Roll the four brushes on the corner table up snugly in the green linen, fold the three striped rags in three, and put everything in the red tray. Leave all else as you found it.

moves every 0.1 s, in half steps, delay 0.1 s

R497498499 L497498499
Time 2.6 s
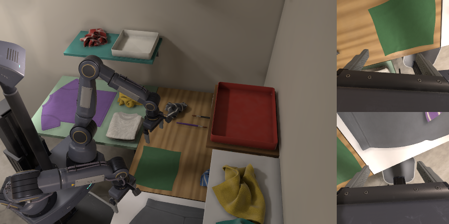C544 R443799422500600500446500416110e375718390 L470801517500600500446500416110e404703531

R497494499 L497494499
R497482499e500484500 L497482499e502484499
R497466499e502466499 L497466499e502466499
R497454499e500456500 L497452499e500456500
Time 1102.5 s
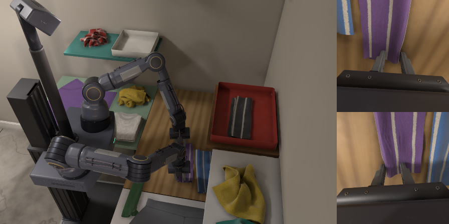C544 R504849482508600500600492496033e461748428 L505849539508600500400508503032e472725573

hold
R497502499500500500497 L500502500500500500497
hold
R497502499
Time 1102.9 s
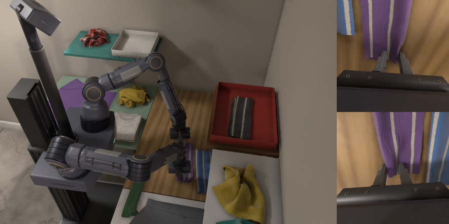C544 R504848482509600500600491496027e461748428 L506849539508600500400508503026e472725573

hold
R497502499500500500497 L498502501500500500497
R497502499500500500496 L500502500500500500508
R499502498 L500502500502500499497
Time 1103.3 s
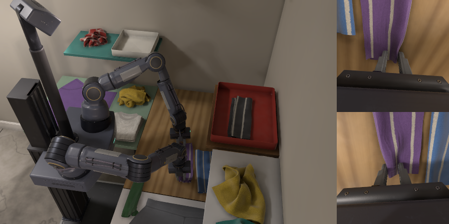C544 R505848482509600500599491496023e461748428 L506849539509600499400509503024e472725573

R499502498500500500500
R499502498499500498497 L500502500499500498500
R499502498 L500502500499500498497
R499502498500500500497 L501502502
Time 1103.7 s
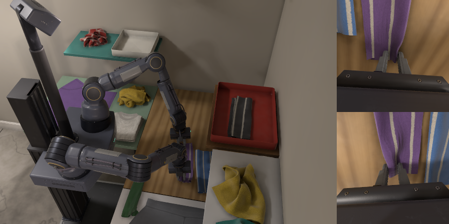C544 R505848482510599499599490496020e461748428 L507848539510599499401510503019e472725572

R502502499502500499500 L500502500502500499497
R502502499501500497497 L500502500
L500502500499498498497
R501500497
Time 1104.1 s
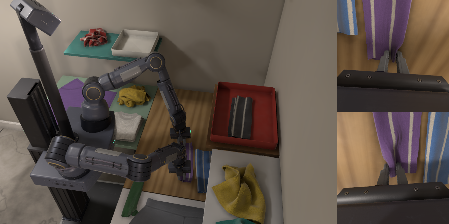C544 R506848482511599500599489496015e461748428 L507848539511599500401511503014e472725571

L498502501500500500500
hold
hold
hold
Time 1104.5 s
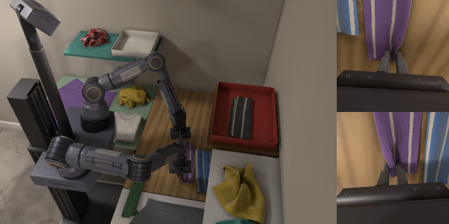C544 R506848482511599500599489496015e461748428 L507848539511599499401511503014e472725572

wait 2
R499500498500500500496 L500502500500500500497
L500500500500500500506
R501498497 L501500502
R502498496 L503498501
R503498498
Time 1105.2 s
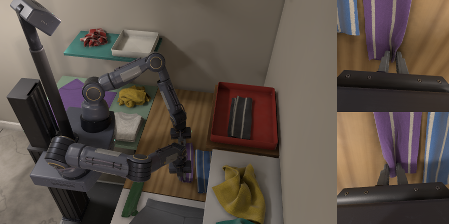C544 R506848482511599500599489496015e461748428 L508848539511599499401511503014e472725572

L502498499502500499506
R500498500
R502498499500500500496 L501498502500500500506
hold
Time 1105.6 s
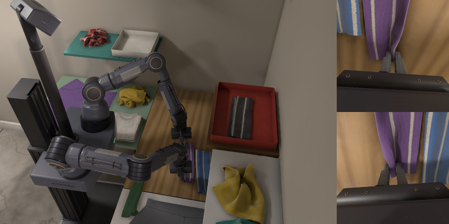C544 R507848482511599500599489496014e461748428 L508848539512599500401512503007e472725571

L500500500500498500506
hold
L497500499500500500506
hold
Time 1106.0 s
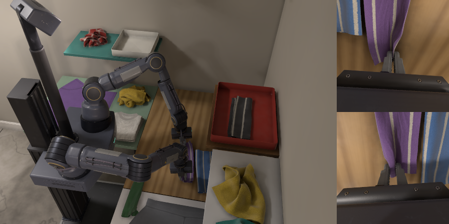C544 R507848482511599500599489496014e462748428 L509848539511599500401511502004e472725572

R497496499 L498498501
R499488498 L498490501
R499480498 L500482500
R500476500 L500478500
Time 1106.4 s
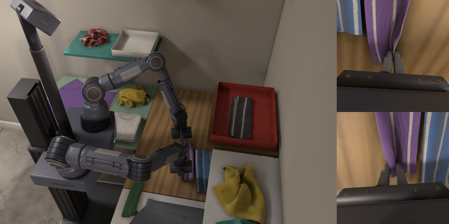C544 R507847482511599500599489496014e461747428 L509847539511599499401511502004e472724572

R500476500e500494496 L499476498
R500476500e499494494 L499474498e494490509
R499478498e499490498 L501476497
Re499496498
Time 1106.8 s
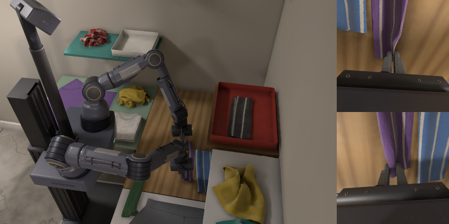C544 R508842482511599500599489496014e461745427 L509842539512599499401512502004e470721573

L499494498
R499500498
hold
hold
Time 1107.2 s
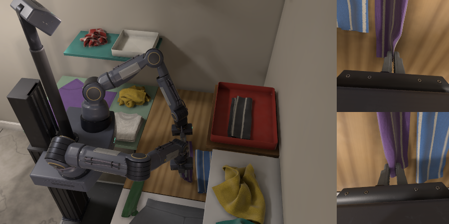C544 R508841482511599500599489496014e461744427 L509841539511599499401511502004e470720574

R497480499 L498478501
R500460500 L500460500
R500450500 L499452498
R499452498 L499454498
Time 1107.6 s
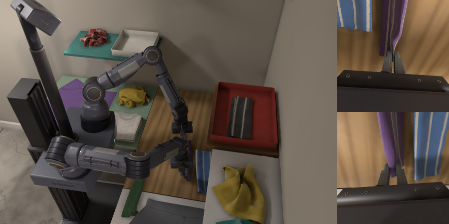C544 R508836482511599500599489496014e461741426 L510836539512599499401512502004e468718575

R499454498500498500500 L499452498
R502454499e494478494 L500452500
R500454500e494480494 L500454500
R499456498e494482494 L499458498
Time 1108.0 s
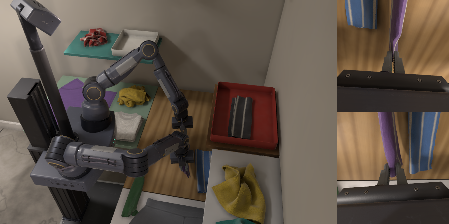C544 R508826482511599500599489497014e459735425 L510826539511599499401511502004e465711576

R499472498e497488499 L499474498
Re500498500
hold
hold
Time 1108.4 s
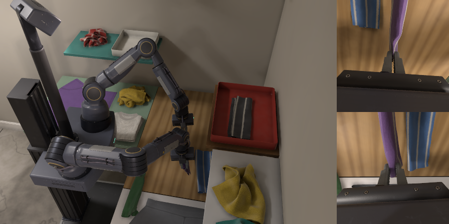C544 R508822482511599500599489497014e458732424 L510822538511599499401511502004e462708577

L497498499
hold
R496488500499500498500 L496488500502502499500
R491468501500502496500 L494470501501504497500
R486450504 L492450502500504496500
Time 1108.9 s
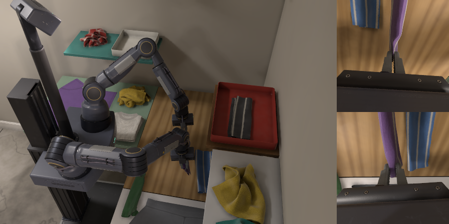C544 R508821482511599500599489497014e458732424 L510821539512599500401512503004e462708577

R483442503501504497500 L493440504
R481436504499504498500e486466492 L490436503501504497500
R480434505498504497500 L490434503501504497500
R480430505500504496500 L489430505501504497500
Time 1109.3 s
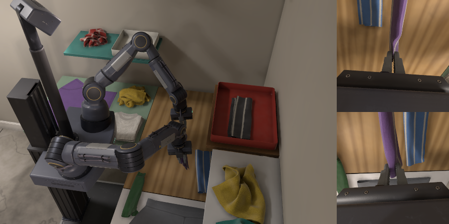C544 R505809483514599499599486494014e455724423 L509809539514599499401514506004e456700579

R481426504 L490426503500504496500
R483426503501504497500 L490424503500504496500
R485424502500504496500e479462496 L492424502
R486426504e482468497 L494428501499504498500
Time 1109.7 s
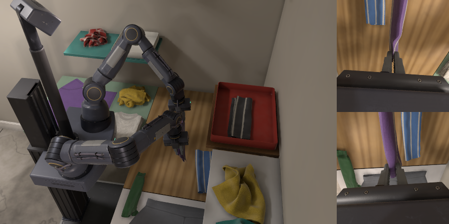C544 R502794484517599499598483492014e451714422 L507794540517599499402517508004e446691581

R492428502499504498500e482470501 L497428502500504496500e464478510
R497428502500504496500e481468504 L498428504500504496500
R498432501499504491500e480468502 L499432503500504493500
R500430500498504489500e479468504 L503430501498502489500
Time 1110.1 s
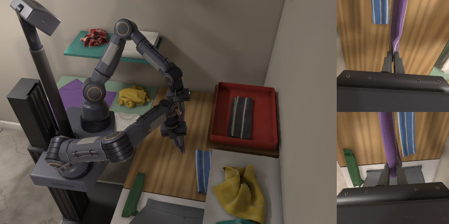C544 R500779485519598498598481489014e446707421 L506779541519598498403520511004e438686583

R503428501498504489500e480470505 L507428500497502488500
R505426501498502489500e481472507 L510426501498504489500
R507430500498502489500e482474509 L513428499498504489500
R509430499497504488500e483476510 L516430500498504489500
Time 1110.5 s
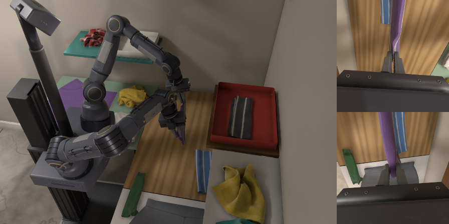C544 R501764485527596496595473487014e442700422 L508764541527596496405527513004e429681583

R510430501497504488500 L518430499498504489500
R512430500498504489500 L520430498500502488500
R512434500498502489500 L520434498500502488500
R513436499500502488500 L521436496498504489500
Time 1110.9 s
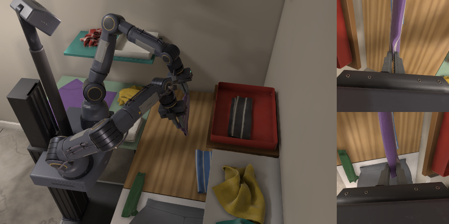C544 R504749485534594494593465485014e438695425 L512749541534594494407535515004e425679582

R512442497498504489500 L521440496498504489500
R517442497499504487500 L526442496499502487500
R521444496499502487500e497494507 L528444497498502485500
R526444493501500486500 L532444495496502486500
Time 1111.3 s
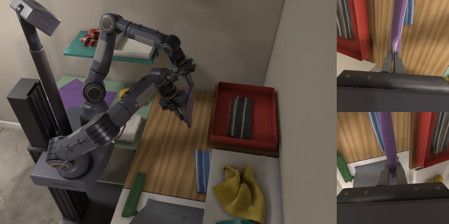C544 R507736485542591492589458483014e435691427 L517736541542591493411542516004e423678582

R534444494500500484500 L537442492496502486500
R540446492500500484500 L543448490498502485500
R544452492501500486500 L546452491498502485500
R545462489501500486500 L548462490498502485500
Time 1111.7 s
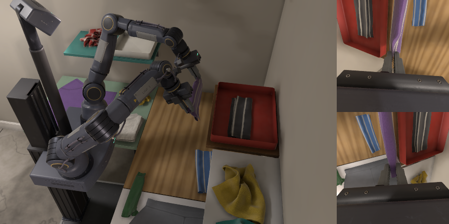C544 R515724484551586492584448483014e435690429 L526725539551586490416552517004e426678581

R545472489500500484500 L548472490498502485500
R547482488499500487500 L549482489497500488500
R548492487499500491500 L551492488498500492500
R551498488500500493500 L553498487499500494500
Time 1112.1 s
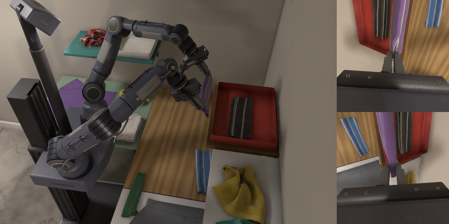C544 R525718482559580492579440483014e437690432 L537718538558580488421560516004e432681579

R556500487499500494500e530528519 L554498486499500494500
R556498487499500494500 L554496486500500493500
R556498487 L556498487499500494500
R554498486499500494500 L554498486499500494500
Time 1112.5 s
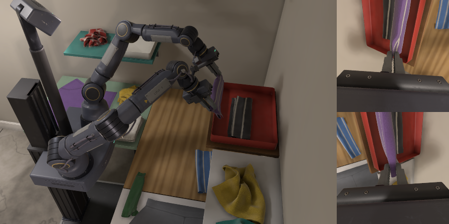C544 R537718479562578492576437484014e443695436 L549718535561578487424563516004e443686576

R556498487499500494500 L554498486499500494500
R554498486499500494500 L553498487500500493500
R554502486499498491500 L554502488499500491500
R553506487499498487500 L553506487498500489500
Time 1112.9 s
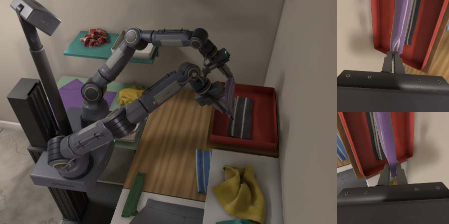C544 R550718477565576491574435484014e448701444 L561718532564575486426566516004e453692569

R553510487499498487500 L554510486497500488500
R550514486499500487500 L553512487497500488500
R547514488500500488500 L547514488497500488500
R540516490498498489500 L539514491498500489500
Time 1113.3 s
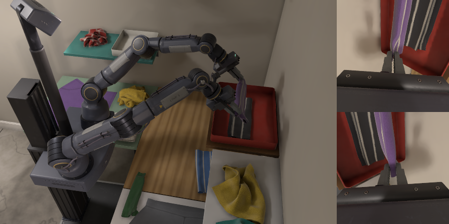C544 R562721474571570492568428486014e452707449 L573721530570570485431571515004e460699564

R534518491499498491500 L534516491499500491500
R529520490500498493500 L530520491499500491500
R524524493500498493500 L525524492498500492500
R522524494500498493500 L522524494499500494500
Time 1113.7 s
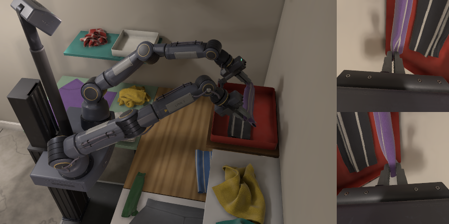C544 R570725472575565492564424487014e455713454 L582725528574565484436576514004e465704560

R519522493502498492500 L519520493499500494500
R511516495501498495500 L513514494499500494500
hold
hold
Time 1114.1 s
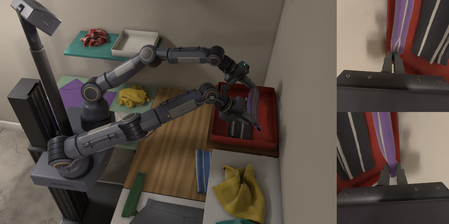C544 R575730471579561494560421487014e457716453 L587730527577562483440579513004e467708559

hold
hold
hold
hold
R493500497
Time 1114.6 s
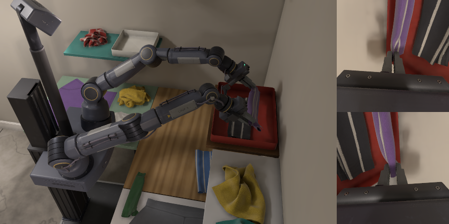C544 R575730471579561494560421487014e457716453 L587730527577561483440579513004e467708559

L495498499
hold
hold
hold
hold
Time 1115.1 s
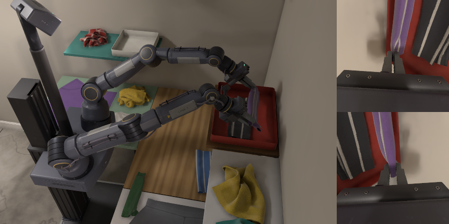C544 R575730471579561494560421487014e457716452 L587730527577561483440579513004e467708560

R490510499501500502500 L493510500501500502500e508510502
R486520499500500504500 L488520500501500506500e507512503
R484526500501500506500 L487526501501500506500e505508504
R484526500502500508500 L484524500501500506500e503504505
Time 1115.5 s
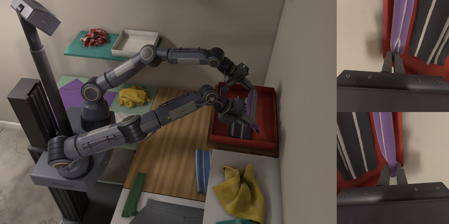C544 R574733472577563494562423487014e457716450 L586733527575564484438577513004e467709561

R484522500502500508500 L484522500502500508500
R484516500502500508500 L487516501502500508500
R484514500503500510500 L485516502503500510500
R484514500502500511500 L485514502502500511500
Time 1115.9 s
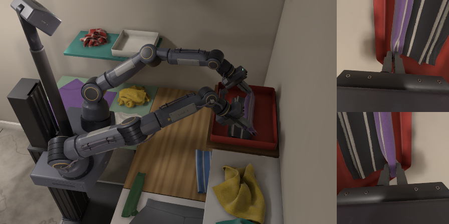C544 R572738472573568495567427486014e457716447 L583738528572568485434573514004e467709562

R483514503502500511500 L482512501502500511500
R481512504502500511500 L482510501502500511500
R480510502502500511500 L482508501502500511500
R480510502502500511500 L480510502503500512500
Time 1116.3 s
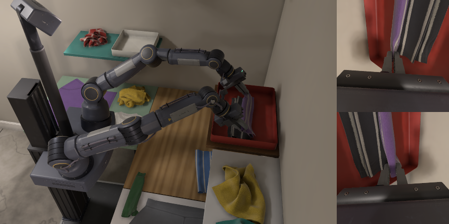C544 R569741473568574496572433485014e457716449 L580741528566574486428568515004e468709561

R479508501503500510500 L479510501503500510500
R478508502503500510500 L480508502503500510500
R479506501503500510500 L480506502503500510500
R482506501501500509500 L482506501501500509500
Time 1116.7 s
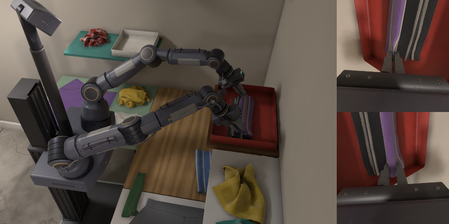C544 R565743473562578498577439483014e457716449 L577743529560579487423561517004e468709561

R488504500500500504500
R493500500501500502500 L494498501501500502500
hold
L496498498
